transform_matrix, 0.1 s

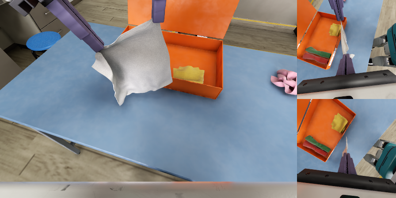R 459 -21 321, 0 2 -100, -99 -16 0, 2. L 437 122 266, 8 -44 -89, -99 -15 -1, 2. Base. Head 0 55. Camera 142 0 460, 57 0 -82, 0 -100 0
right matrix: 0.155 -0.988 -0.002 0.459 -0.988 -0.155 0.018 -0.021 -0.018 -0.001 -1.000 0.321; gripper: 0.002
left matrix: 0.133 -0.988 0.077 0.437 -0.885 -0.153 -0.440 0.122 0.447 -0.009 -0.895 0.266; gripper: 0.002
base: 0.000 0.000 0.000
head: -0.001 0.959

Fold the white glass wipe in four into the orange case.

right matrix: 0.178 -0.984 0.016 0.453 -0.980 -0.178 -0.086 -0.033 0.088 0.000 -0.996 0.332; gripper: 0.000
left matrix: 0.139 -0.985 0.101 0.429 -0.823 -0.172 -0.542 0.102 0.551 -0.007 -0.835 0.260; gripper: 0.000
